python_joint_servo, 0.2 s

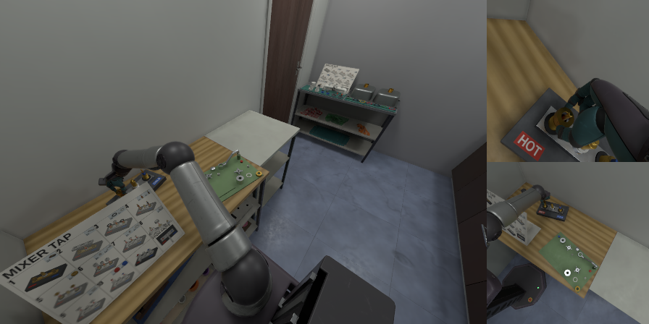R joints 12 64 28 54 -3 33 -29, 774 87 96, -2 8 -100, 89 46 2, 17, tips 15 25 124, 16 69 125, 6 45 63, -10 42 56, -22 42 51. Torso joints 685. Base. Camera -3 90 756, 46 -56 -68, -77 -64 0
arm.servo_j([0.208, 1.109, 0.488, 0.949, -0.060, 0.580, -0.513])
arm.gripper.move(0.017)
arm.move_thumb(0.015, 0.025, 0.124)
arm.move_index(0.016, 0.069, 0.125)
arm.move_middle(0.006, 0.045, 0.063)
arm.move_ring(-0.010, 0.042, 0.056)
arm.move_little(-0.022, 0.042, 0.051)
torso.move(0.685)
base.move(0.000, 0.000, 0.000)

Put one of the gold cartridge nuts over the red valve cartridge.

arm.servo_j([0.213, 1.106, 0.490, 0.969, -0.061, 0.556, -0.518])
arm.gripper.move(0.002)
arm.move_thumb(0.016, 0.039, 0.121)
arm.move_index(0.017, 0.055, 0.122)
arm.move_middle(0.006, 0.044, 0.063)
arm.move_ring(-0.010, 0.042, 0.057)
arm.move_little(-0.021, 0.041, 0.052)
